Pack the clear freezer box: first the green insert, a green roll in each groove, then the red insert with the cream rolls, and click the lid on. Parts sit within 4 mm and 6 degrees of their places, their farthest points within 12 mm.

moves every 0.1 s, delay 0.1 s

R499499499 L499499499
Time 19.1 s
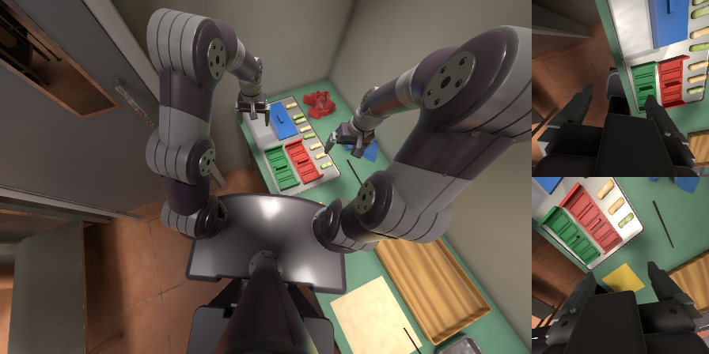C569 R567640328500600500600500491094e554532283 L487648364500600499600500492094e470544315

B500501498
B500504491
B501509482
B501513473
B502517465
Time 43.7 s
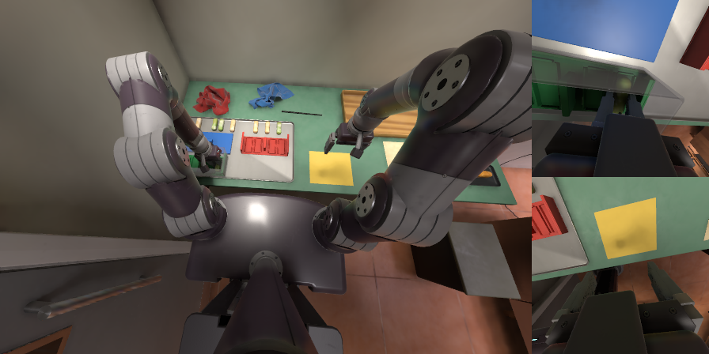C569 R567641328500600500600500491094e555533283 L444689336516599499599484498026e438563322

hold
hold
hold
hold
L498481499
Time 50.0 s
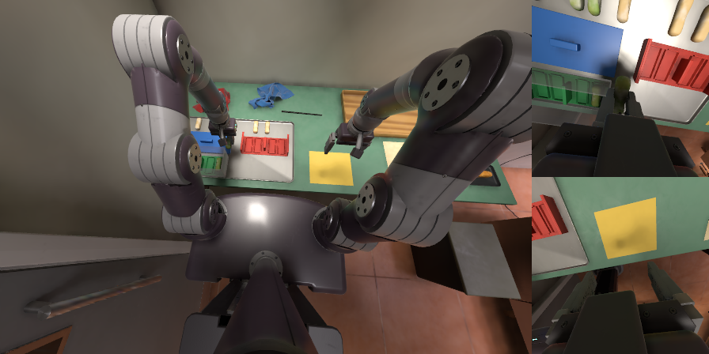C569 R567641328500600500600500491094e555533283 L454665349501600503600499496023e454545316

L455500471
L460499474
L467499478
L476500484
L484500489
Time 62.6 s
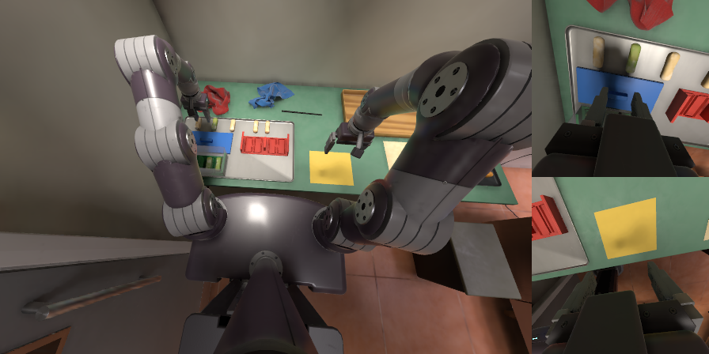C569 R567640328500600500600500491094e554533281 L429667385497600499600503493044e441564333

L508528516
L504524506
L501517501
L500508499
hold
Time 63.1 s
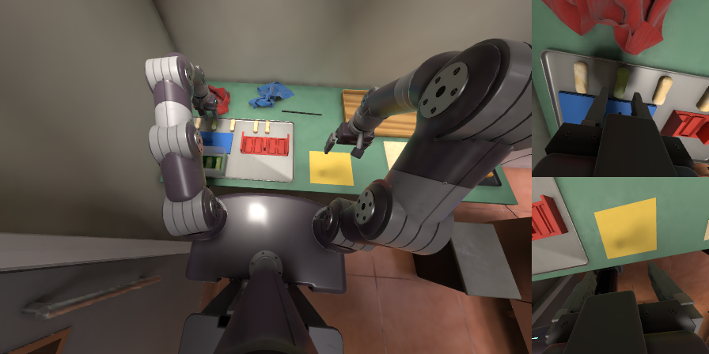C569 R567640328500600500600500491094e554533281 L433679394500600499600500492044e442578341

hold
hold
hold
L501509500
L501519500501499500500
L501521501
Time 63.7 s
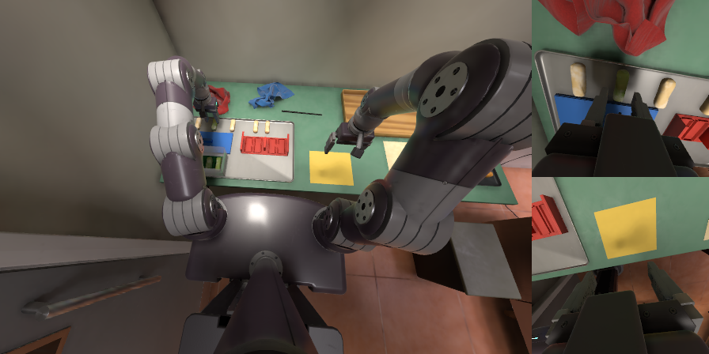C569 R567640328500600500600500491094e554533281 L433683394500600499600500492044e442580341

L501517500
L501511500
L500506499500500500477
hold
hold
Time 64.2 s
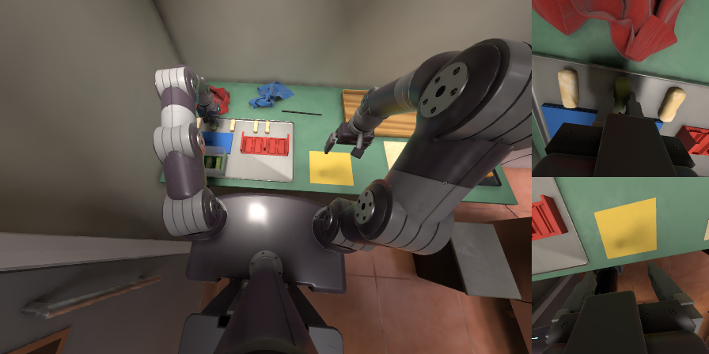C569 R567640328500600500600500491094e554533281 L433690394500600500600500493023e441586343

L500499499
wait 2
L500488498
L499477496
L497465489
L495458480
L491460469500499500500
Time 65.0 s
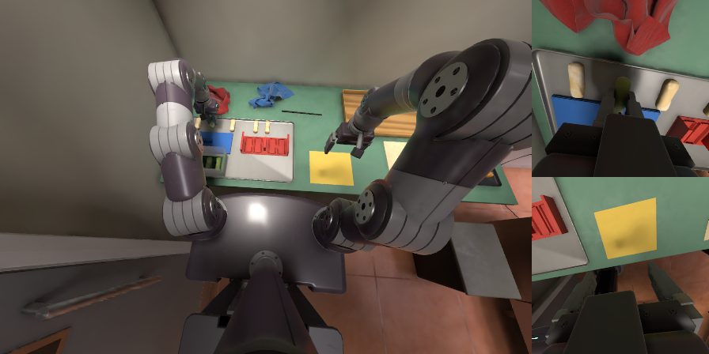C569 R567640328500600500600500491094e554533281 L432682392500600500600500493023e441578340

L488467460
L485476454499499500500
L484484450
L484490448499499500500
L484494448
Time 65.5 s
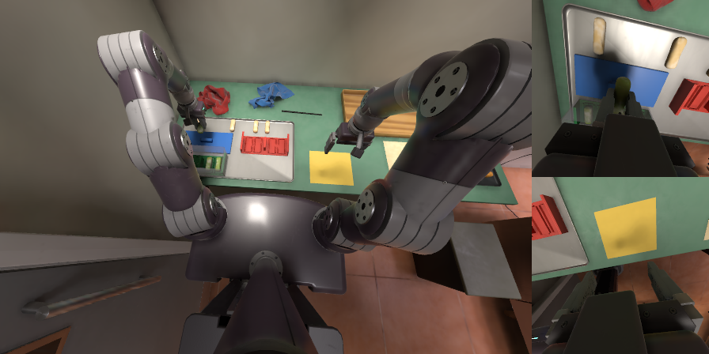C569 R567640328500600500600500491094e554533281 L425666371500600501600500494023e438556326

L485497449499499500500
L485499451
L487500458499499500500
L490500466
L493499475499499500500
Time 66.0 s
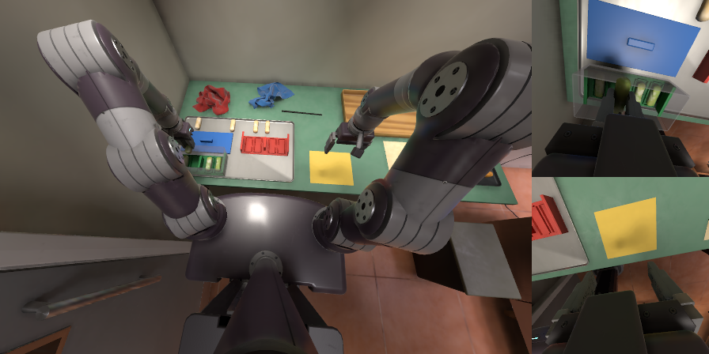C569 R567640328500600500600500491094e555533282 L417664345500600501600500496023e432547313

L495499483
hold
L500500497
hold
hold
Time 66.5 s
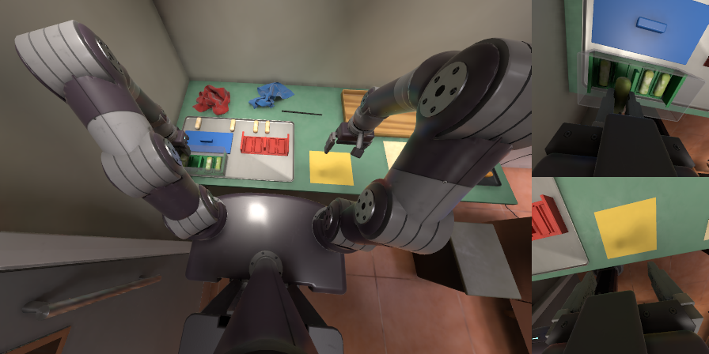C569 R567640328500600500600500491094e555533282 L415664338500600500600500497023e431545309

hold
L500509499
L500521499
Re500501500 L500531500e488520522
L500536500
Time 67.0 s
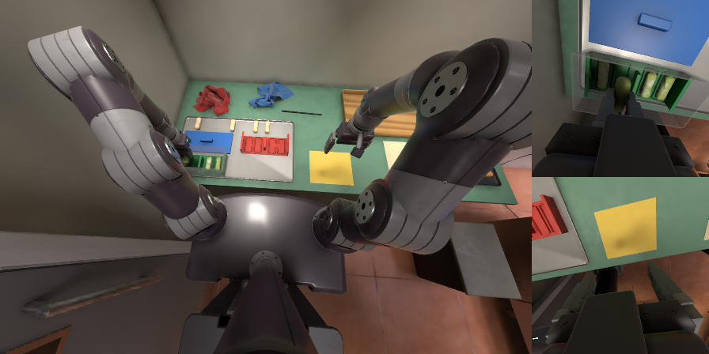C569 R567640328500600500600500491094e554533282 L415671338500600500600499497023e429548312

L500535500
L500530499
L501521499
L501513498
L500505499
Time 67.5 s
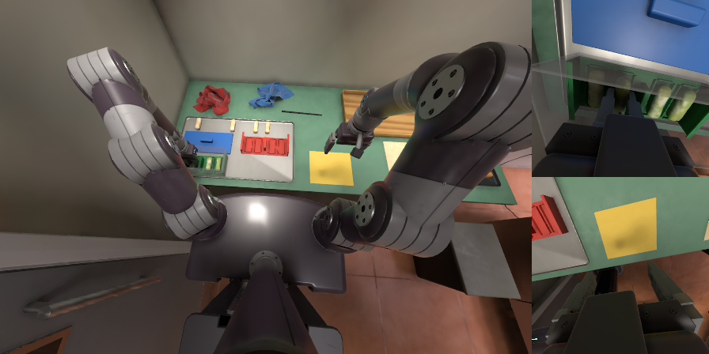C569 R567641328500600500600500491094e555534281 L415688337501600500600499497023e423562322

hold
hold
L500500499
L499500499
hold
hold
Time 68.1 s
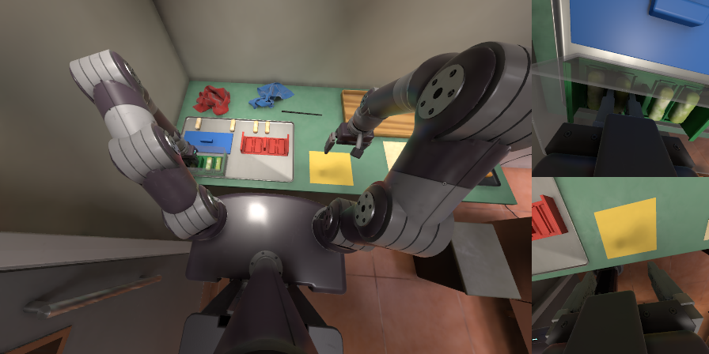C569 R567641328500600500600500491094e554534282 L415689338500600500600500497023e422564323

hold
L500500499500499500506
hold
hold
hold
hold
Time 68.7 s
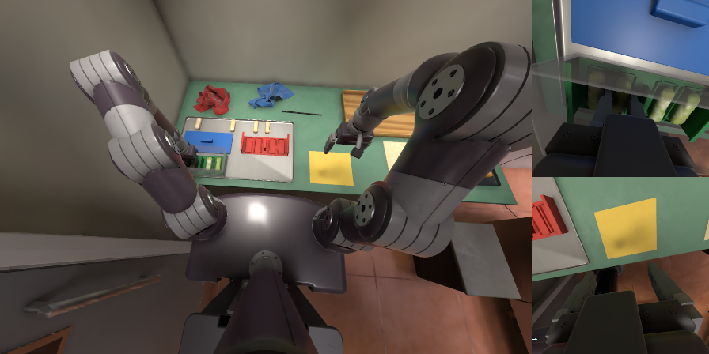C569 R567641328500600500600500491094e555534281 L415689337501600500600499498029e422564323

hold
hold
hold
L501498499
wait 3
L500487498
L500474499
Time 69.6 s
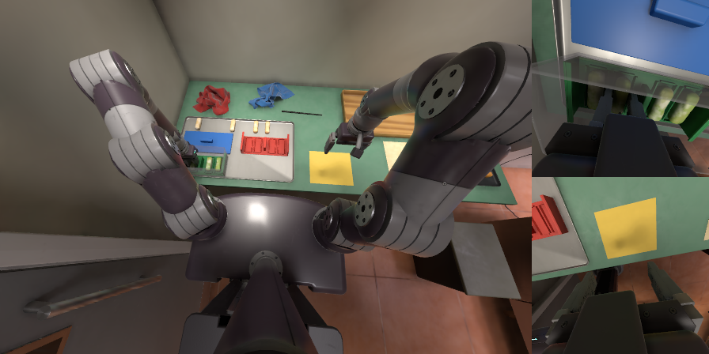C569 R567641328500600500600500491094e555534281 L415688337501600500600499498029e423563323

L499465499500501502500
L495460499500501503500
L487463500500500506500
L480471500500500510503
L481483500500500510500
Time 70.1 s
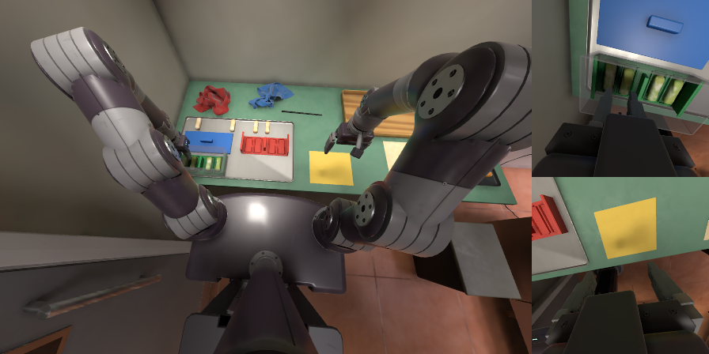C569 R567641328500600500600500491094e554534282 L410669338493600501600507497032e428549314

L486493500500500507500
L493498500
hold
hold
hold
L500499499
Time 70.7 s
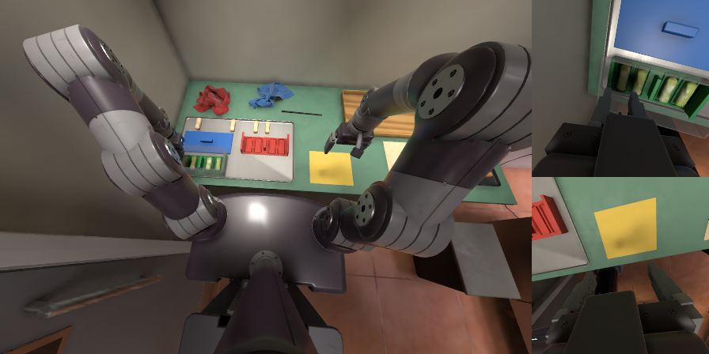C569 R567641328500600500600500491094e554534282 L406667338485599501599515497032e430547311

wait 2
L501509499
L500520500
L499525500
L499526500
L499524500500499500500
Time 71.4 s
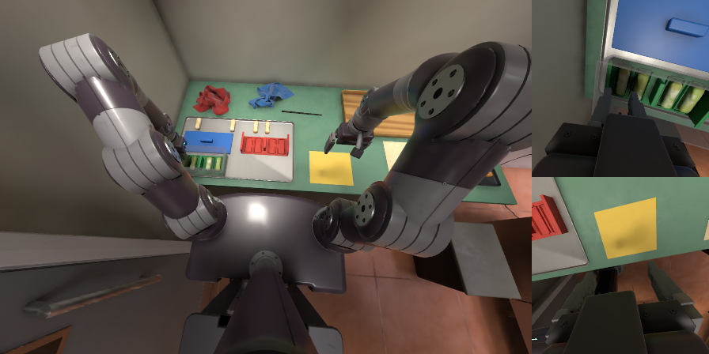C569 R567641328500600500600500491094e554534282 L405674338485599500599515497032e427553315

L498521499
L498517499
L498514499
L498510499
L499507499
